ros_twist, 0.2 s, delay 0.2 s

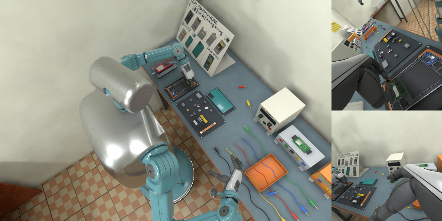R 268 -325 226, 0 82 -57, 100 0 0, 96, tips 15 -12 123, 21 106 124, 4 106 125. L 452 219 38, 0 0 -100, -2 100 0, 4, tips 18 -33 107, 18 -59 108, 6 -45 65. Base. Camera 98 -472 1224, 10 46 -88, 84 -52 -17

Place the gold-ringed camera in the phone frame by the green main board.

right_twist: {linear: {x: 0.000, y: 0.000, z: 0.000}, angular: {x: 0.00, y: 0.00, z: 0.00}}
right_gripper: {position: 0.096}
right_thumb: {thumb_x: 0.000, thumb_y: 0.000, thumb_z: 0.000}
right_index: {index_x: 0.000, index_y: 0.000, index_z: 0.000}
right_middle: {middle_x: 0.000, middle_y: 0.000, middle_z: 0.000}
left_twist: {linear: {x: 0.017, y: 0.047, z: -0.017}, angular: {x: -0.02, y: 0.01, z: -0.03}}
left_gripper: {position: 0.000}
left_thumb: {thumb_x: 0.000, thumb_y: 0.000, thumb_z: 0.000}
left_index: {index_x: 0.000, index_y: 0.000, index_z: 0.000}
left_middle: {middle_x: 0.000, middle_y: 0.000, middle_z: 0.000}
cmd_vel: {linear: {x: 0.000, y: 0.000}, angular: {z: 0.00}}
